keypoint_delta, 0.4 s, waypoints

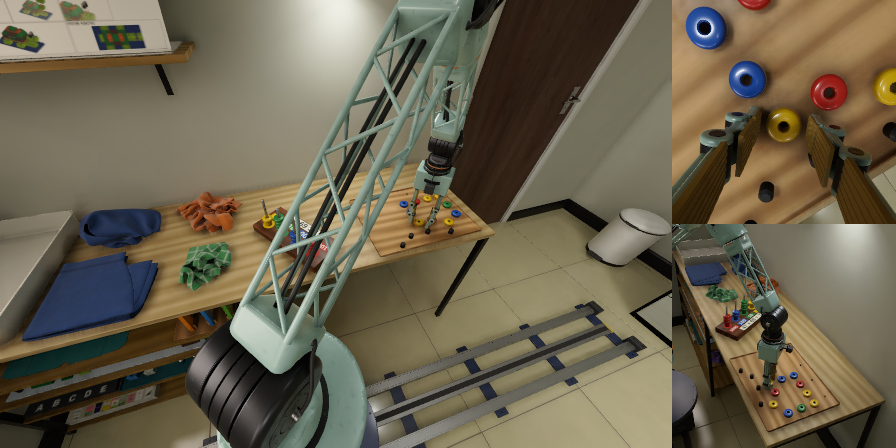R 349 694 749, 0 100 0, 89 0 -46, 54. Base. Head -108 44. Camera 727, 0 69 72, 100 0 0

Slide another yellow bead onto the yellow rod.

R500500500535501483464501519 B500500500
